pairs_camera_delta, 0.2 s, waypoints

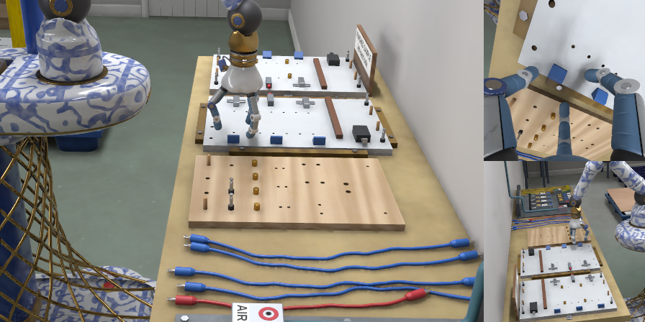R -3 -82 1485, -4 88 47, 100 3 3, 72, tips 0 -50 146, 36 21 146, -36 21 147. Base. Camera 681, 2 -88 -47

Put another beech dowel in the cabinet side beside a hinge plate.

position x=+0 y=+0 z=+0 rotation rx=-0.1 ry=+0.7 rz=-0.1 grip=-2 thumb thumb_x=+0 thumb_y=+5 thumb_z=+0 index index_x=+1 index_y=+0 index_z=+0 middle middle_x=+0 middle_y=+0 middle_z=+0 | base forward=-1 left=+0 turn_left=+0.0
